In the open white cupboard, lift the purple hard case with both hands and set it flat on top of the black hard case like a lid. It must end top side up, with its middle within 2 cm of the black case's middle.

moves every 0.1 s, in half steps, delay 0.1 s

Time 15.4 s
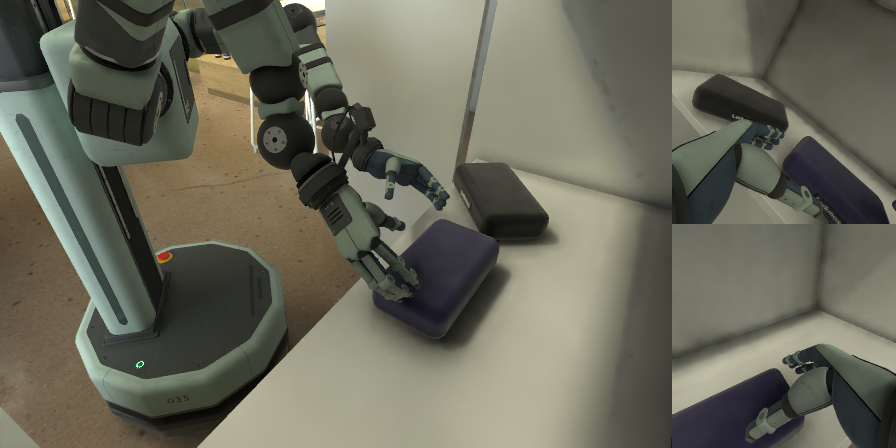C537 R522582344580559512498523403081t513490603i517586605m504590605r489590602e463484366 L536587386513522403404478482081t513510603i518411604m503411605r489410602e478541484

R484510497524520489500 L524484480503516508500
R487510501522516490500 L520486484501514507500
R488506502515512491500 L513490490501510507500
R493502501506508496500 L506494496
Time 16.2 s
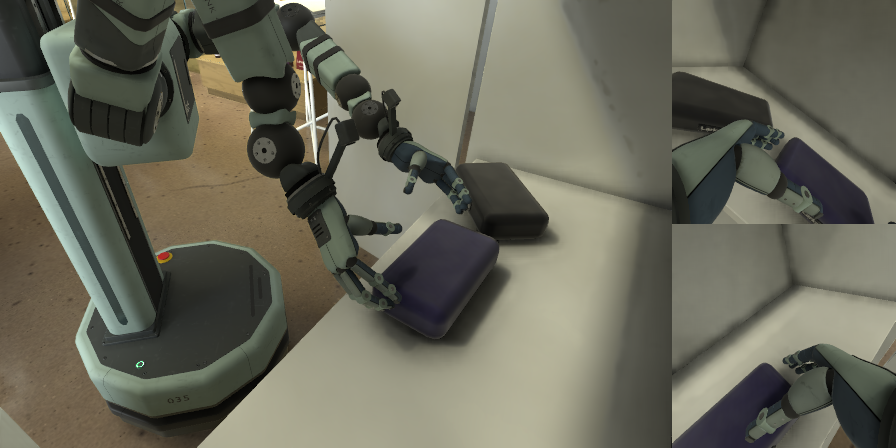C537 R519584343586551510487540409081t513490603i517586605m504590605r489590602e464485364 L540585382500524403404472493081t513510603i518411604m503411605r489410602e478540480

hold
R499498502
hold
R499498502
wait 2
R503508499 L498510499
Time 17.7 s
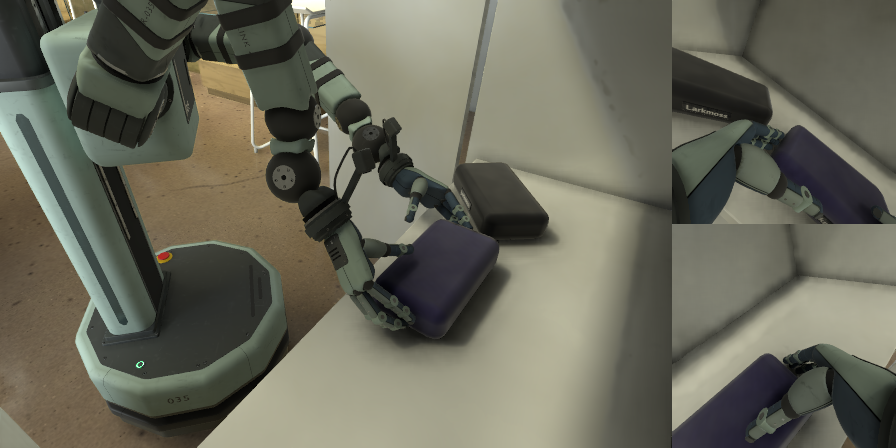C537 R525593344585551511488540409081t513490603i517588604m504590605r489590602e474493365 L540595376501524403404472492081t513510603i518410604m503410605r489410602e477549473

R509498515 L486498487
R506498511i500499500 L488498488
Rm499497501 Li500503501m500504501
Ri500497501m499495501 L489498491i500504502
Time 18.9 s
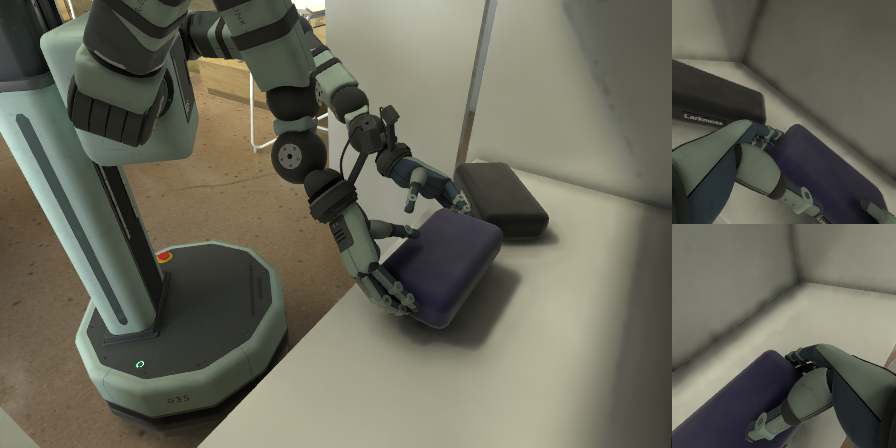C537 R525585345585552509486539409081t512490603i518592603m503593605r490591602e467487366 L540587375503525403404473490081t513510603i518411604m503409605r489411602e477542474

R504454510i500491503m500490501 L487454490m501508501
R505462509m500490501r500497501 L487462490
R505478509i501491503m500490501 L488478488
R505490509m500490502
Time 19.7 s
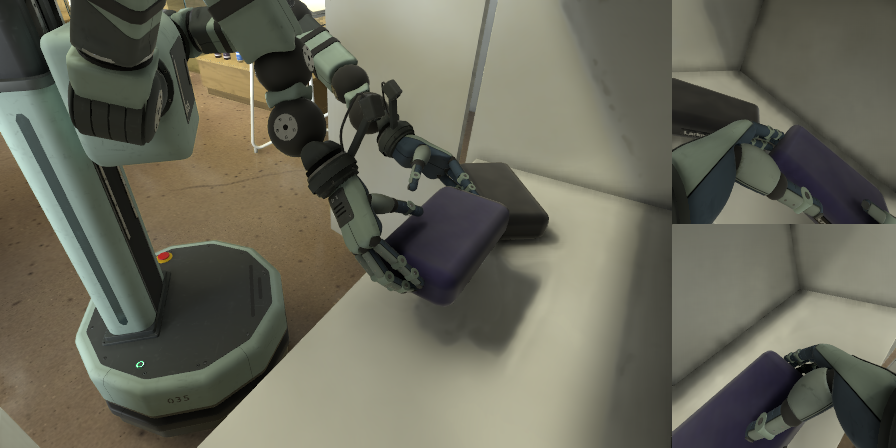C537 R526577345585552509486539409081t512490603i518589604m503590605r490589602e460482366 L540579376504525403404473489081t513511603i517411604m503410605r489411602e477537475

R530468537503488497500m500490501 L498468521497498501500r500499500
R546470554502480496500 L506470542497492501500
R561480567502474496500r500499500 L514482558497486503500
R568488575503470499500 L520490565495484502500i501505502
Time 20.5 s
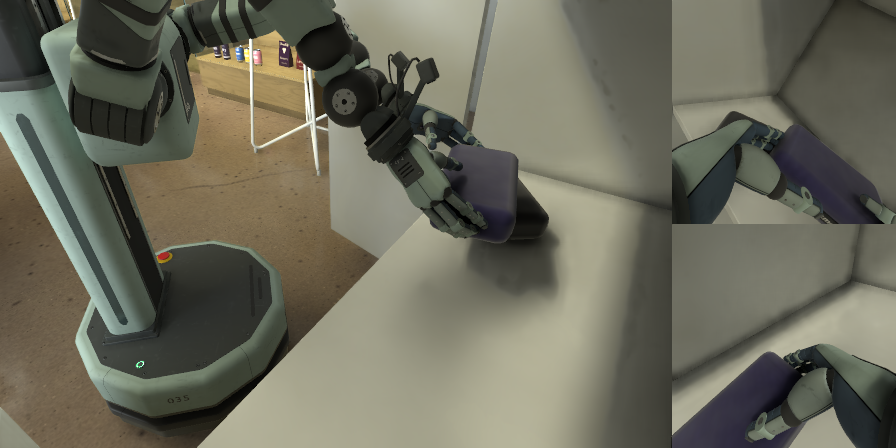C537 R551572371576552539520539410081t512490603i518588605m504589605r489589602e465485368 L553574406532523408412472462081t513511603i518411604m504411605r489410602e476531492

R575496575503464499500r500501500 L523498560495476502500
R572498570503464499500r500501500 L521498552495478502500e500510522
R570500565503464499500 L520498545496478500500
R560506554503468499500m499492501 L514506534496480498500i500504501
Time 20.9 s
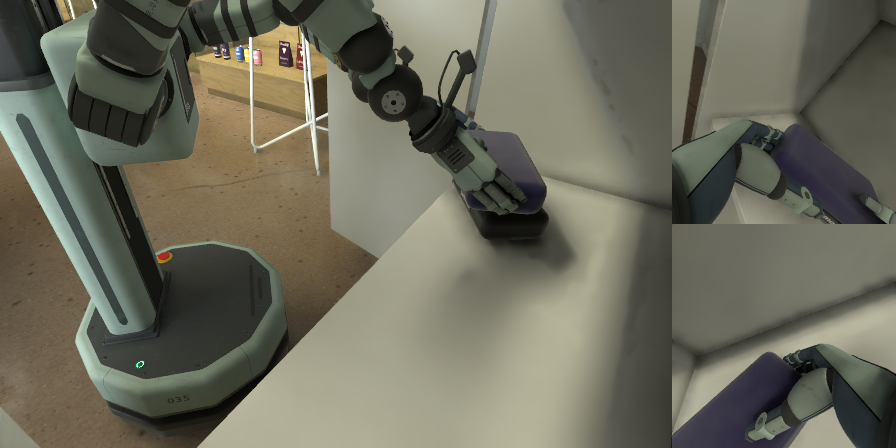C537 R566573384564552557541539418081t512490603i518588605m504588605r489590602e473490368 L559574419550522416421471446081t513511603i518412605m504411605r489410602e476531498

R545512543503474499500 L510514522496484498500
R526518531501482498500i499495501 L505520509497492501500m500506502
R511522520501490498500m500494501 L500522500497498501500
R501520513i500496501 L497520497i500503501
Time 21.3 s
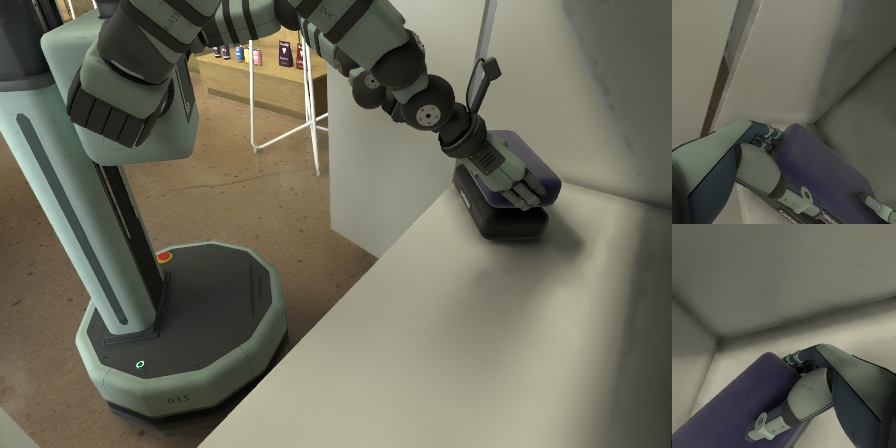C537 R571577388559552562548539422081t512490603i517587605m503587606r489590602e479496368 L561578423556521420426470440081t513511603i518412604m503411606r489410602e477534497

R498516510 L496516494m500506501
R498508510i501498501m500496501 L497508492i500502501
Lm501505501
Ri500499500m500497500
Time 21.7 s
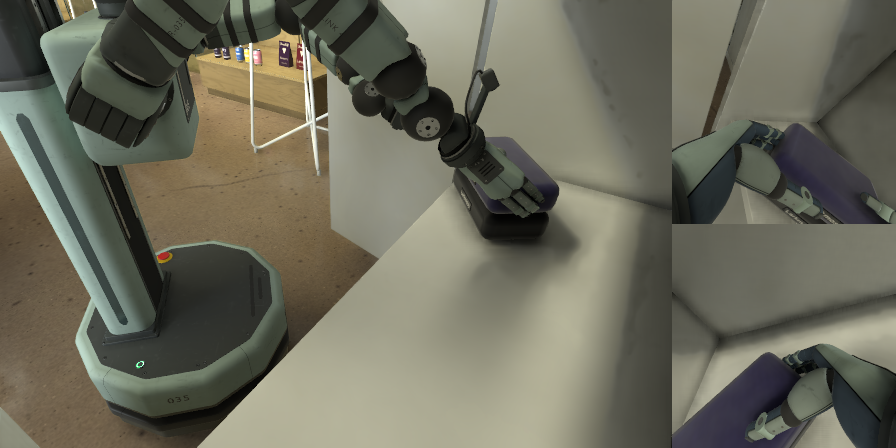C537 R571579388559551562549539422081t512490603i518587605m503587606r489590602e480497368 L561581423556521420426470440081t513511603i518412604m503411606r489410602e477536497

Ri500499500m500497500 L497500492
Ri499499500
Rm499497500
Rm499498500 Li499502500m499505500
Ri499500499 Lm499504500
Li499501500
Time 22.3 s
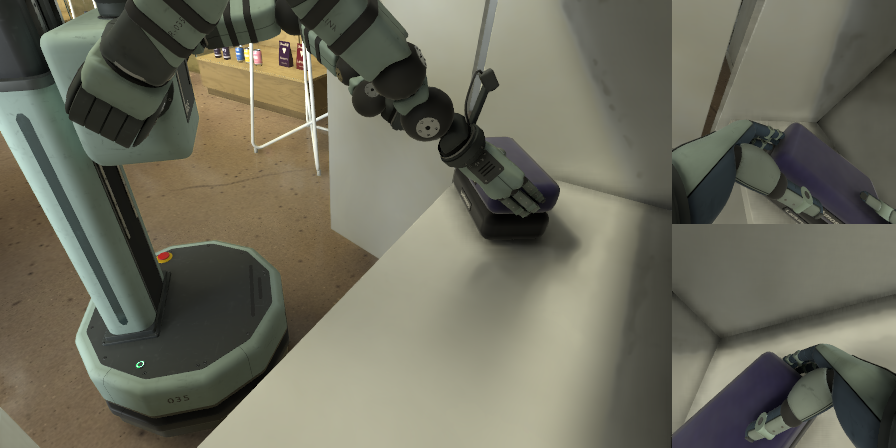C537 R571579388559551562549539422081t513490603i518587605m504589605r489590602e480497368 L561581423556521420426470440081t513511603i518413605m503412605r489410602e477536497

Ri499501499
Rm499498501 Li500499500
Lm500503501
Ri500501499 Lm500502501
Ri500501499
Ri500502499m499498501
hold
Ri499502498
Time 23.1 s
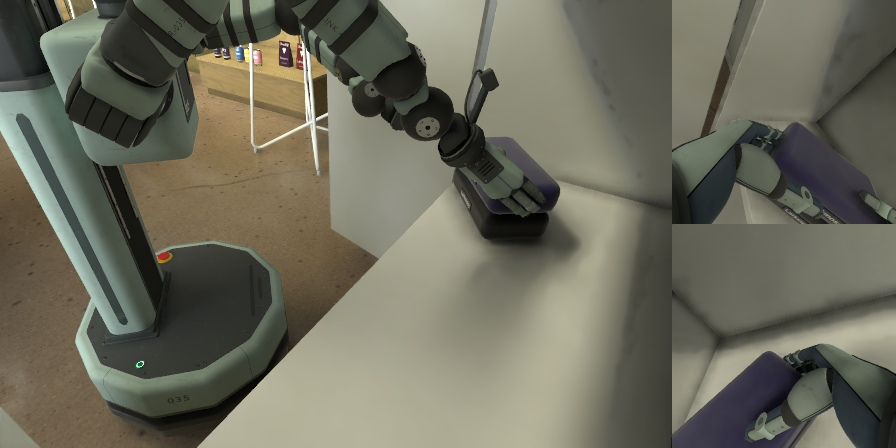C537 R571579388559551563549539422081t512490603i518589604m503590606r489590602e480497368 L561581422556521420426470440081t513511603i518411604m504410605r489410602e477536497

Ri499502498
Ri499503498
R497502501 L498498499
R499500493i500503498m500497500 L499498508
R498500484i500503498m500497500 L499496517
R499498478i500501500 L500496522
R493494482i501500500m500501500 L495492522i500499500m500498500
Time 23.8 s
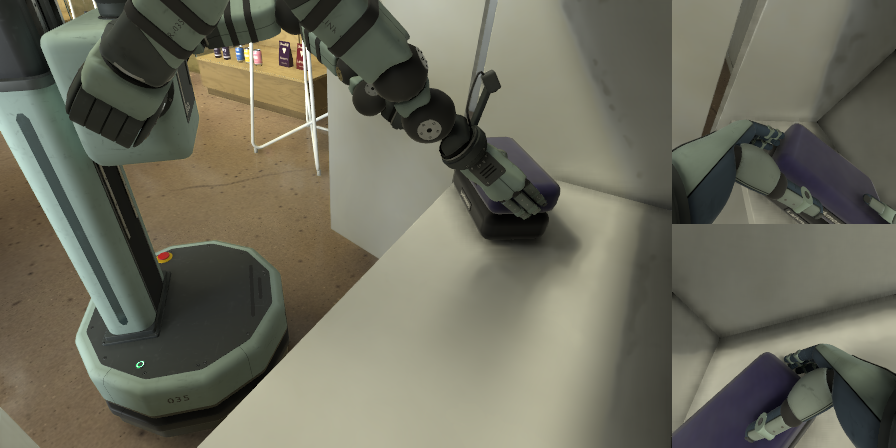C537 R572580385558551563550539423081t512490603i517589604m503588606r489590602e479498365 L561581425555521419425470441081t513511603i518412605m503413606r489410602e476535500

R481490488m500502500 L488488519m500497499
R467486490499502497500 L477484518
R456484490497504497500 L469478522
R446480488496506494500 L461472525
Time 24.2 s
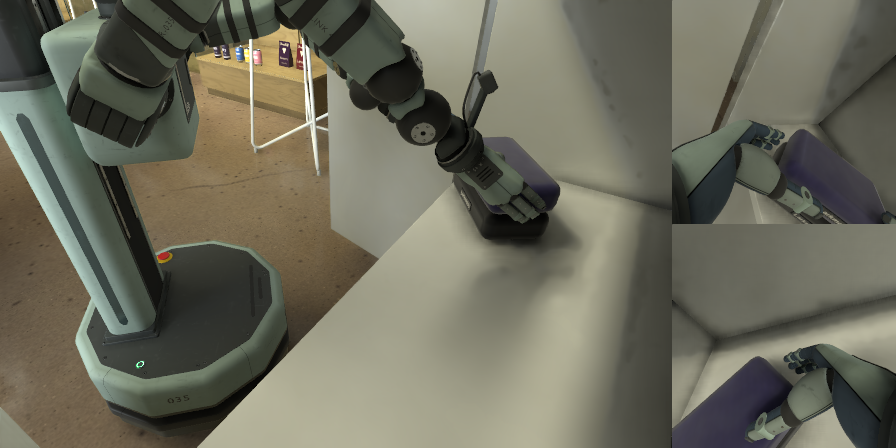C537 R567578382560550563549539422081t512490603i518589604m503589606r489590602e475494363 L558578429555521419425470441081t513511603i518412605m503411605r489410602e475532505

R437474484494506493500 L452468532
R435472483494506493500 L449466533
R441472486496506494500 L452468532
R453474489495506496500 L460472528
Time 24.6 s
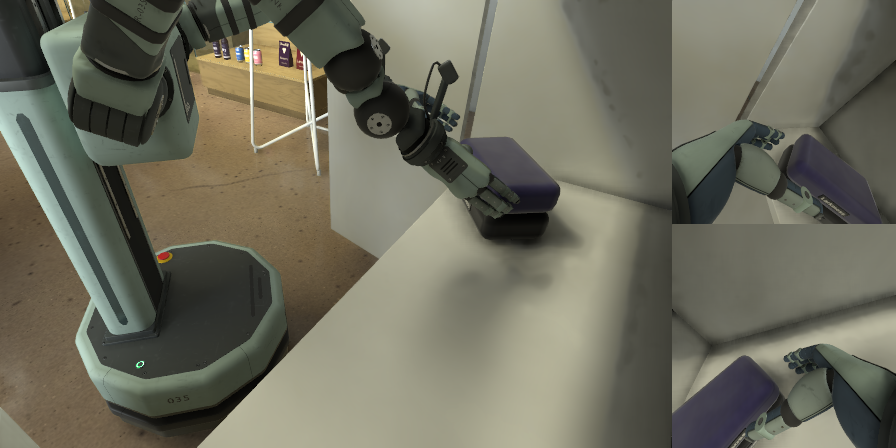C537 R554572379565550558547533418081t512490603i518589604m503589606r489590602e465487361 L548572435555521419425470441081t513511603i518412605m503410605r489410602e470526515

R463478491497504497500 L466476523
R476486494499502497500 L478484517
R489494500 L489494506
R497498501
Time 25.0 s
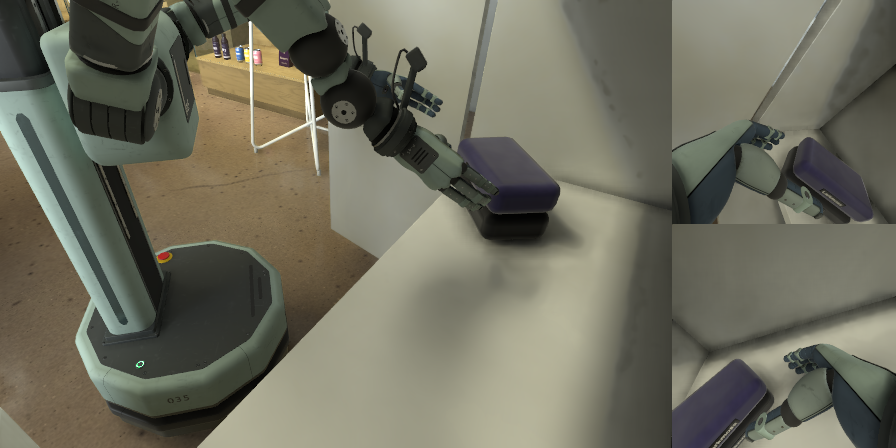C537 R547569376568549555546531416081t512490603i518589604m503589606r489590602e460484361 L542567440555521419425470441081t513511603i518412605m503410605r489410602e467523520

hold
hold
hold
hold
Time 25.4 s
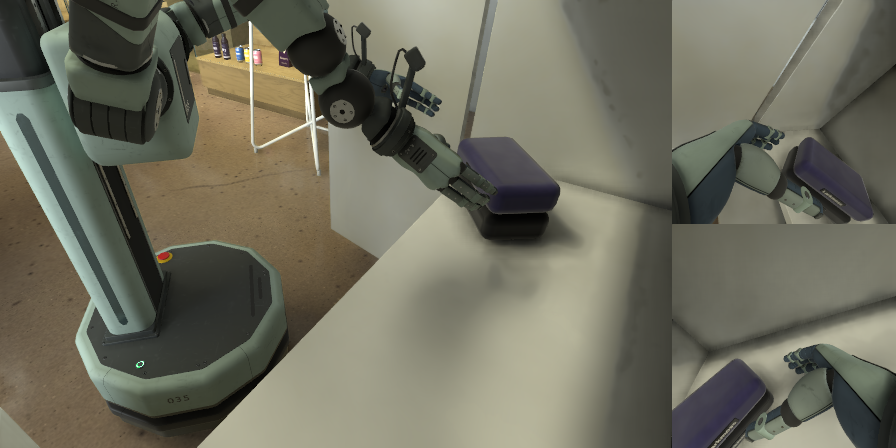C537 R547569377567549555546531417081t512490603i518589604m503589606r489590602e460484361 L542567440555521419425470441081t513511603i518412605m503410605r489410602e467523519

hold
hold
hold
hold
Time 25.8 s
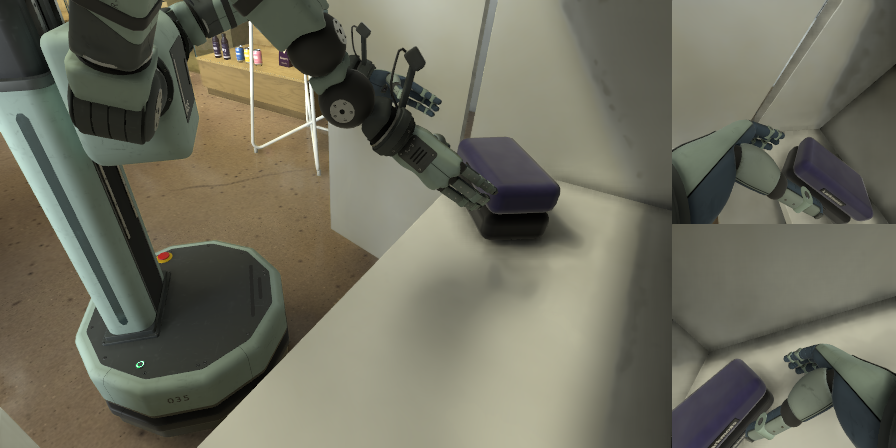C537 R547569377567549555546531417081t512490603i518589604m503589606r489590602e460484361 L542567439555521419425470441081t513511603i518412605m503410605r489410602e467523519

hold
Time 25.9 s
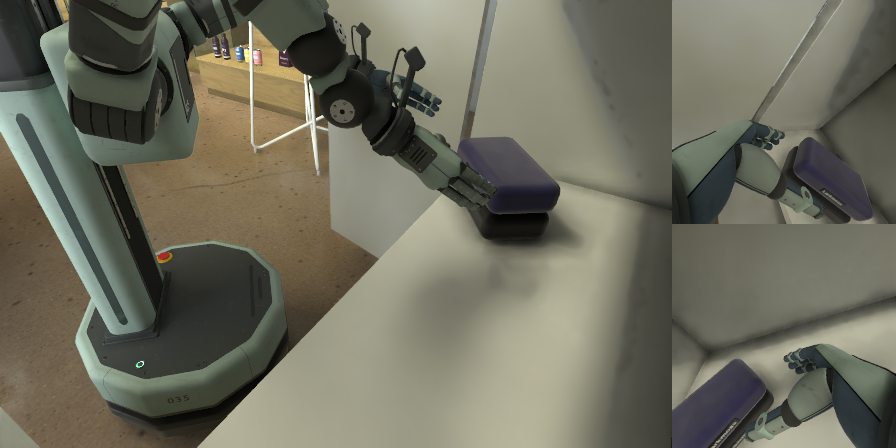C537 R547569377567549555546531417081t512490603i518589604m503589606r489590602e460484361 L542567439555521419425470441081t513511603i518412605m503410605r489410602e467523519

hold
hold
hold
hold
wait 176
done
